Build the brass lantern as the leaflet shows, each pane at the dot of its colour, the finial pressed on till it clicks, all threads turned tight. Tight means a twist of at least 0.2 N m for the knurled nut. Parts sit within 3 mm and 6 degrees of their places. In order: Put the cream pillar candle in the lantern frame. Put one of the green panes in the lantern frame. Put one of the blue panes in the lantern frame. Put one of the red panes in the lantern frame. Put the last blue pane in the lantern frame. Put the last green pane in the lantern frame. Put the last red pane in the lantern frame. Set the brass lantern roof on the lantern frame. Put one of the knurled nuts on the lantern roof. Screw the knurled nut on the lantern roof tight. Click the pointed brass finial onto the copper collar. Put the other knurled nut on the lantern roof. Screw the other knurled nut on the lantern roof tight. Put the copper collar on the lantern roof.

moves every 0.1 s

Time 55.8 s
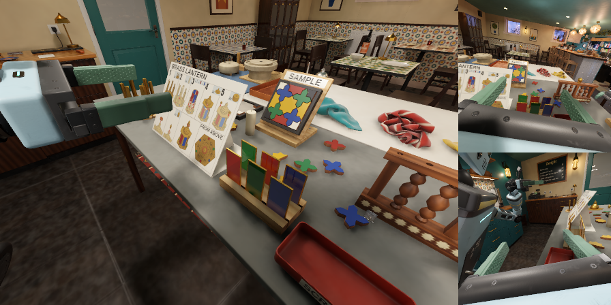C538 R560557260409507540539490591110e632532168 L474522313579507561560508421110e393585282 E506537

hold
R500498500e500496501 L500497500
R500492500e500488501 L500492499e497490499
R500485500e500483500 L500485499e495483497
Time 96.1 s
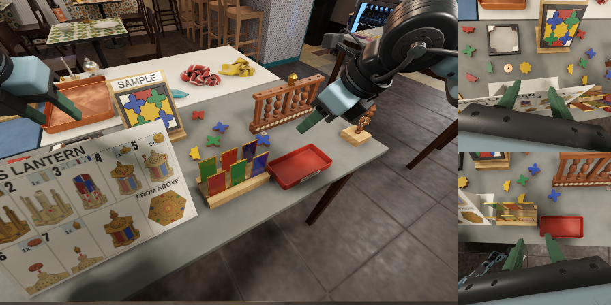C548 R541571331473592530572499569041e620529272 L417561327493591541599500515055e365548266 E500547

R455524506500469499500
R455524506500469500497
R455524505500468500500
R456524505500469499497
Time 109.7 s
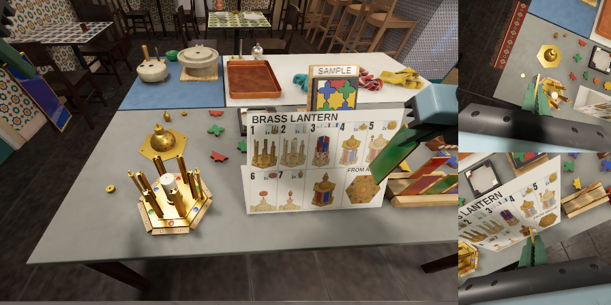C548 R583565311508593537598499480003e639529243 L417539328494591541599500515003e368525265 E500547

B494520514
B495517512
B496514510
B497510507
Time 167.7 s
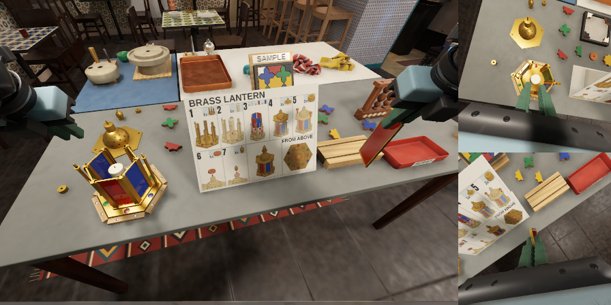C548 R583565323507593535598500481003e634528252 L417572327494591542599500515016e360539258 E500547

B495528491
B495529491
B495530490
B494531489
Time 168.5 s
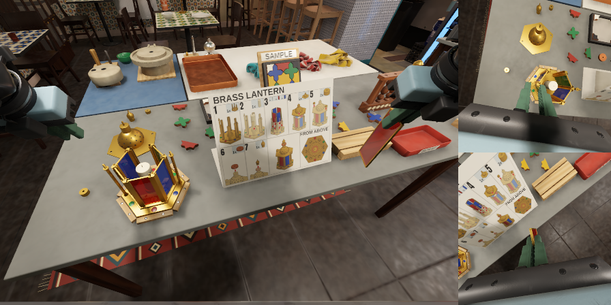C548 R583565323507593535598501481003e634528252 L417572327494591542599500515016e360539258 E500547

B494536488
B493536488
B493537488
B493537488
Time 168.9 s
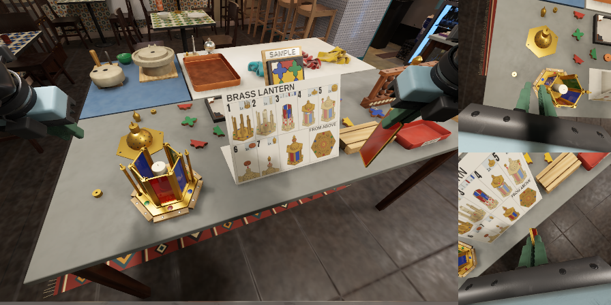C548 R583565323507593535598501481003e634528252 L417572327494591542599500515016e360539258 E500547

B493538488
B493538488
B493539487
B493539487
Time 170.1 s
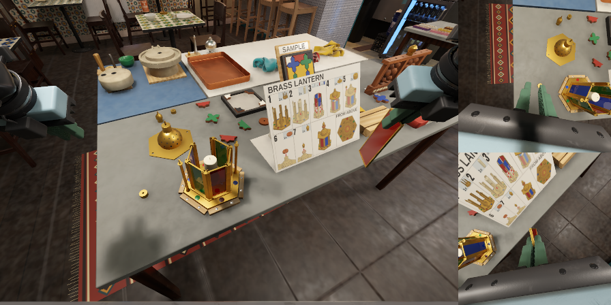C548 R583565323507593535598500481003e634528252 L417572327494591542599500515016e360539258 E500547

B493541487
R499499500 B493540487
B492540487
B493540487
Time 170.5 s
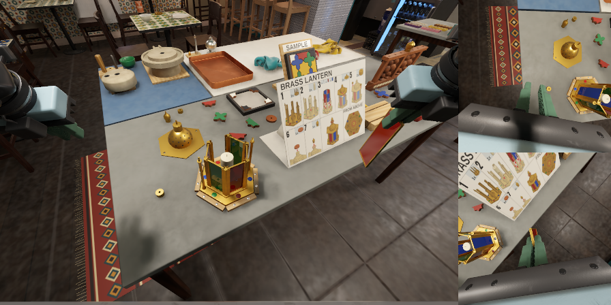C548 R583565323507593535598500481003e632528250 L417572327494591542599500515016e359539258 E500547

B493539487
B493539487
B493539487
B493538488
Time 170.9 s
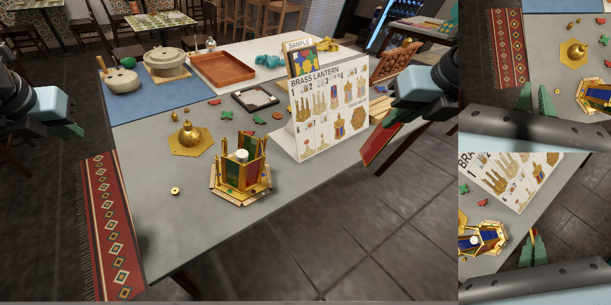C548 R583565323507593535598501481003e634528252 L417572327494591542599500515016e360539258 E500547

B493537488
B493538488
B494537488
B494536488
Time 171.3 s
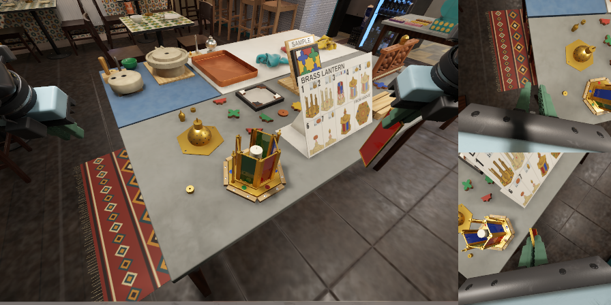C548 R583565323507593535598500481003e634528252 L417572327494591542599500515016e361539258 E500547

B494535488
B494534489
B494533490
B494533490
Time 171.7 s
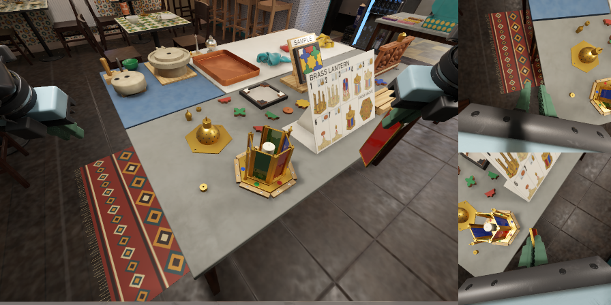C548 R583565323507593535598501481003e634528252 L417572327494591542599500515016e360539258 E500547

B494532489
B494531490
B494530490
B495528491
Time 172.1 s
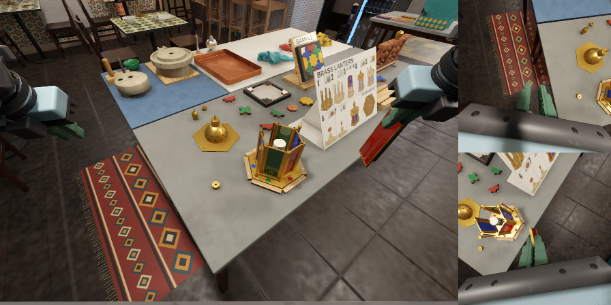C548 R583565323507593535598500481003e634528252 L417572327494591542599500515016e361539258 E500547

B495527491
B495527491
B495526491
B496525492
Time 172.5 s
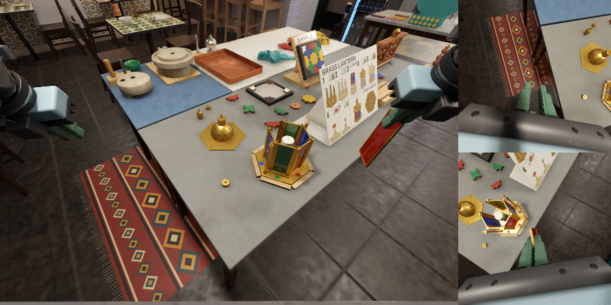C548 R583565323507593535598500481003e634528252 L417572327494591542599500515016e361539258 E500547

B496523493
B496522493
B496521493
B496519494
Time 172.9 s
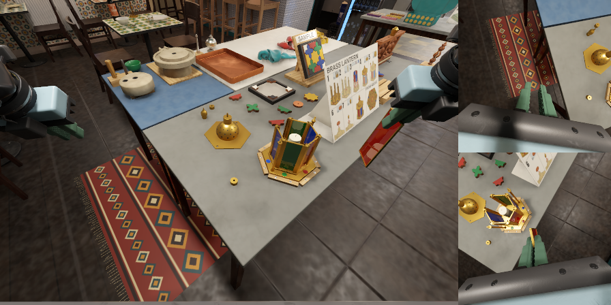C548 R583565323507593535598500481003e634528252 L417572327494591542599500515016e360539258 E500547

B497518494
B497517494
B497515495
B497514496
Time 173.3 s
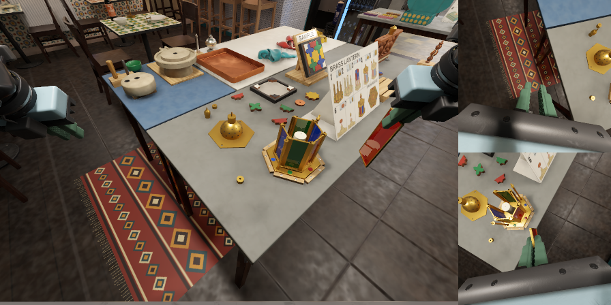C548 R583565323507593535598500481003e634528251 L417572327494591542599500515016e361539258 E500547

B498513496
B498511496
B498510497
B498508497
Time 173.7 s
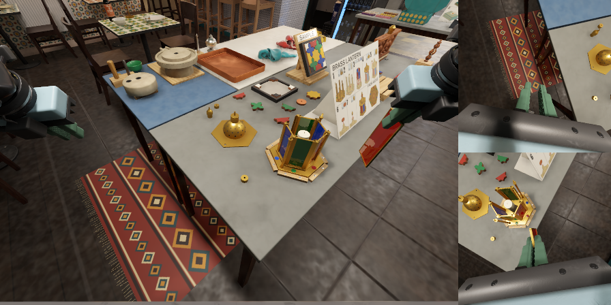C548 R583565323507593535598500481003e634528251 L417572327494591542599500515016e361539258 E500547

B499507498
B499506498
B499504499
hold
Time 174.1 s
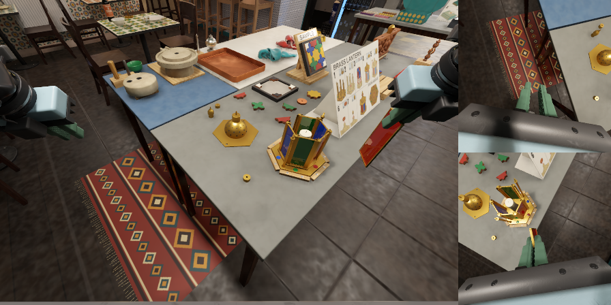C548 R583565323507593535598500481003e634528252 L417572327494591542599500515016e360539258 E500547

B500501500
B501502498
B503504495
B505507492
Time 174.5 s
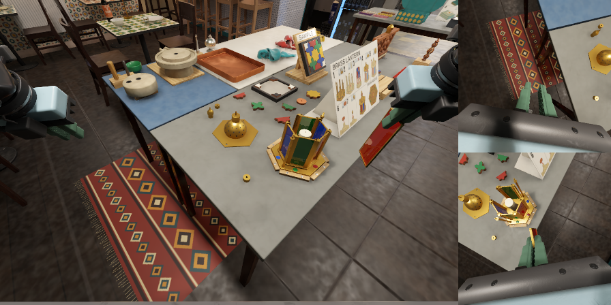C548 R583565323506593535598501481003e634528252 L417572327494591542599500515016e360539258 E500547

B508511489
B510514486
B512517483
B514520480
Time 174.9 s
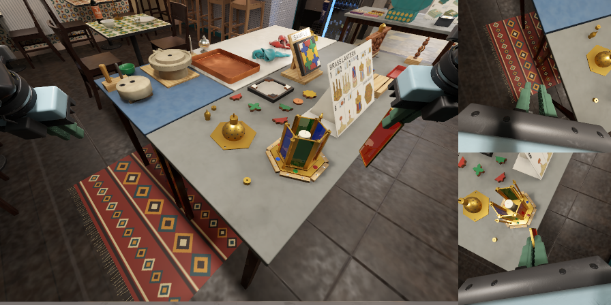C548 R583565323506593535598501481003e634528252 L417572327494591542599500515016e360539258 E500547

B516522477
B518524475
B519526473
B521529470
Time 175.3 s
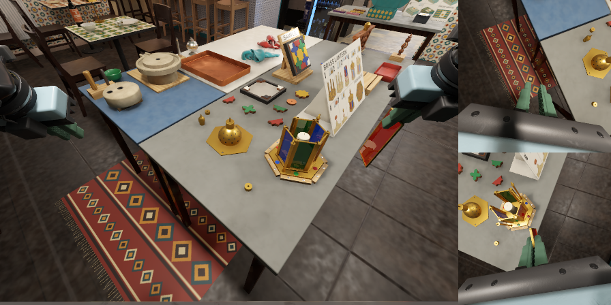C548 R583565323506593535598501481003e634528252 L417572327494591542599500515016e360539258 E500547

B523531467
B525533465
B525534465
B526535464
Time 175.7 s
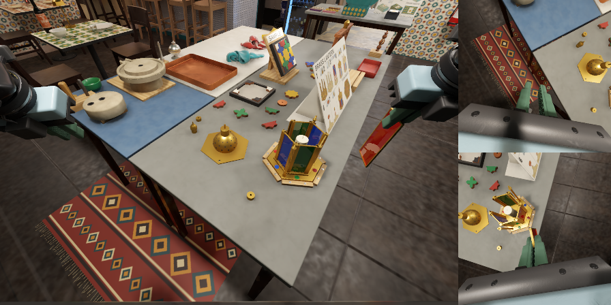C548 R583565323507593535598501481003e634528251 L417572327494591542599500515016e361539258 E500547

B527535462
B528536461
B528537461
B528538460
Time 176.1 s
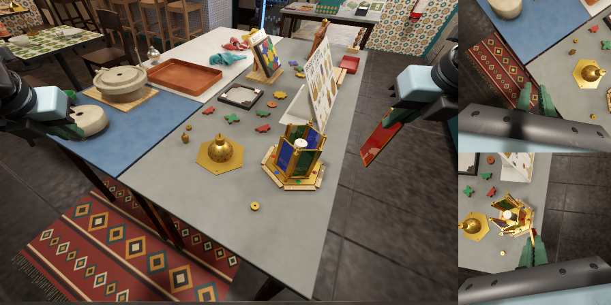C548 R583565323506593536598501481003e632528251 L417572327494591542599500515016e359539262 E500547

B528538460
B528537461
B528536462
B527536462
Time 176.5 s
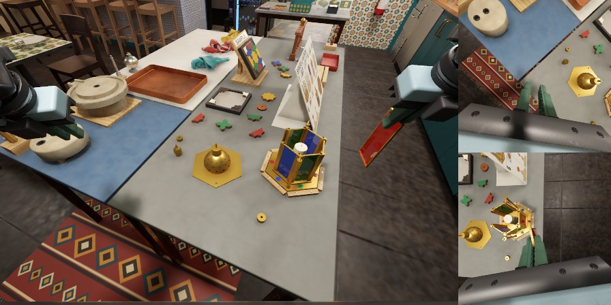C548 R583565323507593536598500481003e634528252 L417572327494591542599500515016e361539258 E500547

B526535463
B525534465
B524532466
B523530468
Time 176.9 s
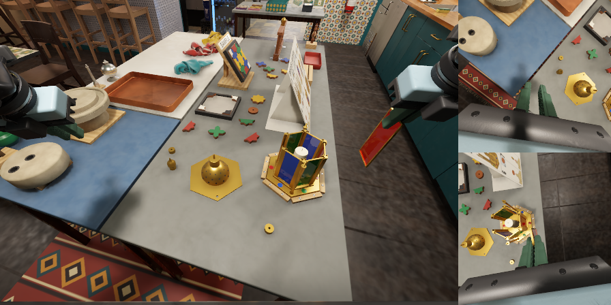C548 R583565323507593535598500481003e634528252 L417572327494591542599500515016e361539258 E500547

B521528471
B519526473
B517524475
B515521478
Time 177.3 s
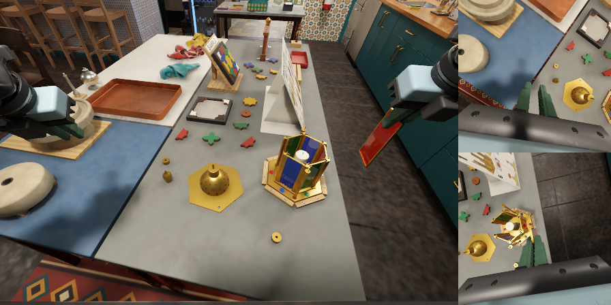C548 R583565323507593535598500481003e634528252 L417572327494591542599500515016e361539258 E500547

B513518481
B511516483
B509513486
B507510490
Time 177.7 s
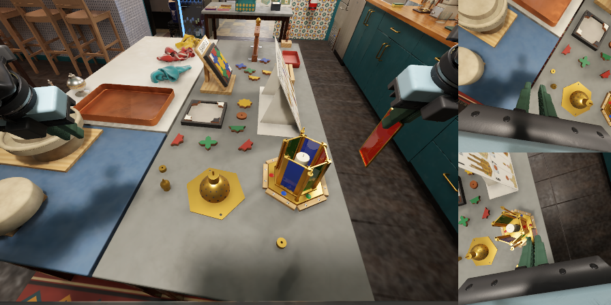C548 R583565323507593535598500481003e634528251 L417572327494591542599500515016e361539258 E500547

B505507494
B503503497
hold
hold
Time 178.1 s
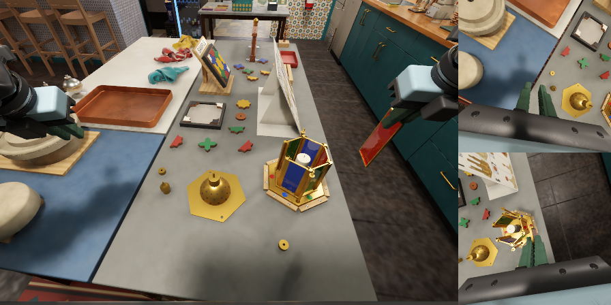C548 R583565323507593535598500481003e634528251 L417572327494591542599500515016e361539258 E500547

hold
hold
hold
hold
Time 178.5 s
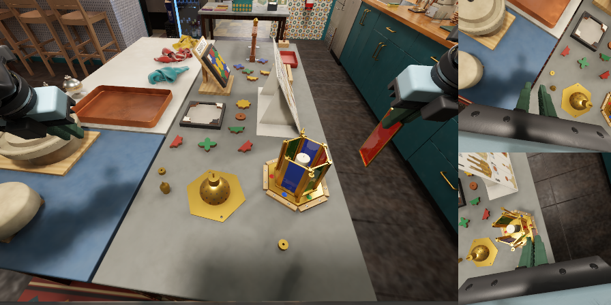C548 R583565323507593535598500481003e634528252 L417572327494591542599500515016e361539258 E500547

hold
R494487503
R486476507500499500500
R468484516
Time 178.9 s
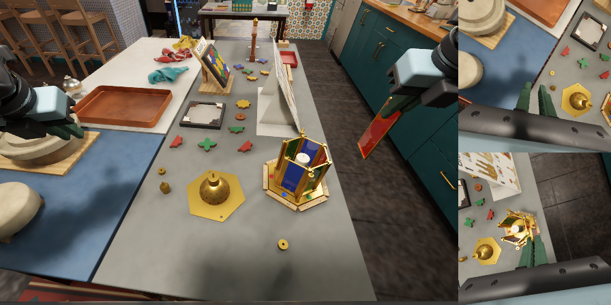C548 R578558326506593535598501481003e632525255 L417572327494591542599500515016e360539258 E500547

R452499526500499500500
R446508530e461487543
R446511529501498500500e461490538
R447514528e457494537
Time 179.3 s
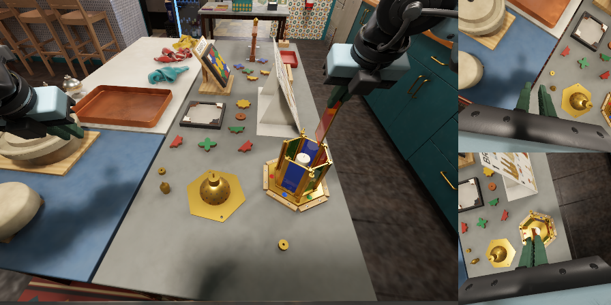C548 R555562339506593535599500483003e616520273 L417572327494591542599500515016e361539258 E500547

R451517526501499500500
R469523517
R488525507500499500500
R499516501
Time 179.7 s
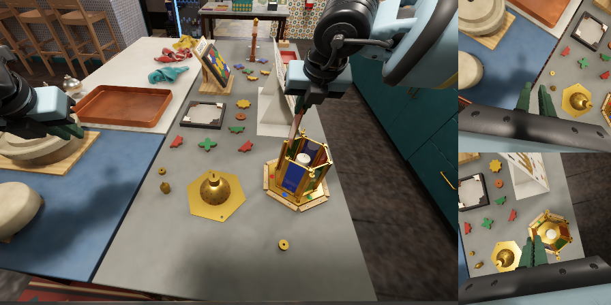C548 R544572345506593535599500484003e605522283 L417572327494591542599500515016e361539258 E500547

R501505499
hold
hold
R497507498
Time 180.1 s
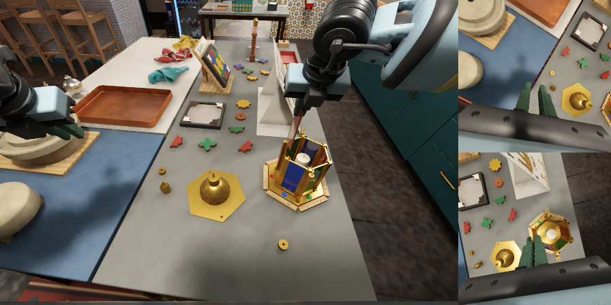C548 R544572345506593536599500484003e605523283 L417572327494591542599500515016e361539258 E500547

R495514496
R496515497
R498512499
R500515500
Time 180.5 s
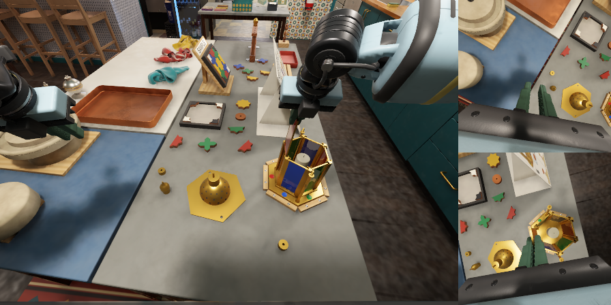C548 R542578344506593536599500484003e605525284 L417572327494591542599500515016e361539258 E500547

R500521500
R500529500
R500536500
R500539501e500515503
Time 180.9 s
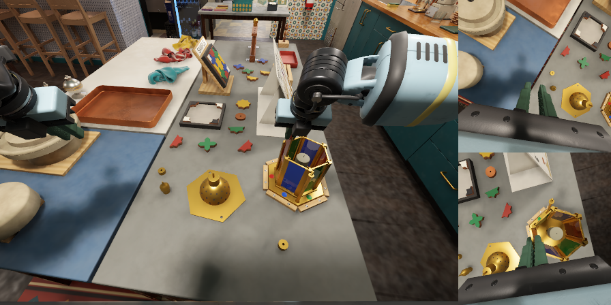C548 R542593344506593535599500484003e605531285 L417572327494591542599500515016e360539258 E500547

R500538501
R500534500
R500530500
R500522501500499500500
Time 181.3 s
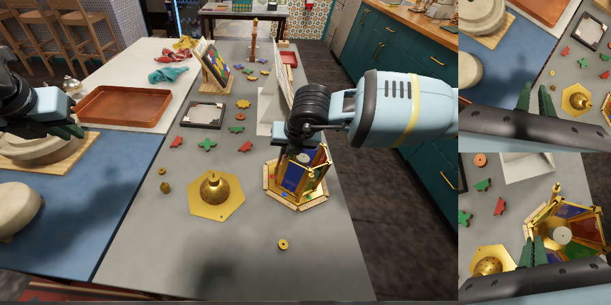C548 R542607344506593535599500484003e604538287 L417572327494591542599500515016e360539258 E500547

R500514501
R500507500
hold
hold
R500501500501500500513
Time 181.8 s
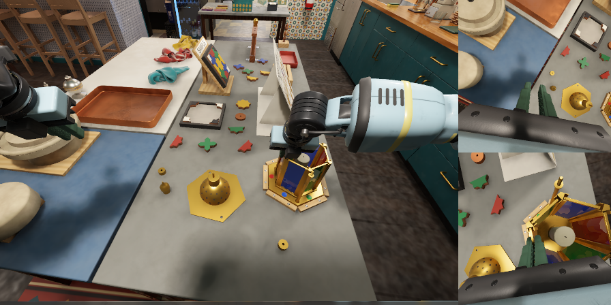C548 R542610344505593535599500485003e604541287 L417572327494591542599500515016e360539258 E500547

hold
hold
hold
hold
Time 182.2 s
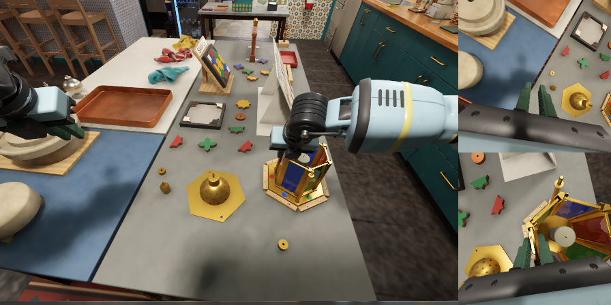C548 R542610344505593536599500485016e604541287 L417572327494591542599500515016e360539258 E500547

hold
hold
R500487500
R500473500e501484498
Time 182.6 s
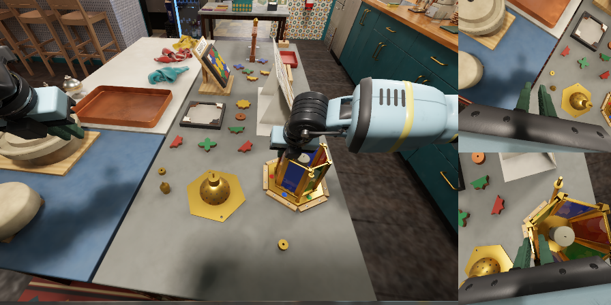C548 R542608344505593536599500485016e605540287 L417572327494591542599500515016e360539258 E500547

R499462500500499500500e503479496
R495460498500496500516e500480497
R477473490500491500500
R458492482501486500525
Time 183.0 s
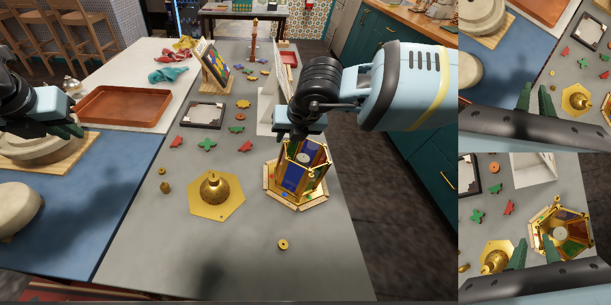C548 R538593342503593537600500492032e604532286 L417572327494591542599500515016e360539258 E500547

R448506478501484500500
R445510477501485500520e470502515
R446512477501485500500e465502515
R446512477502485500518e466503513
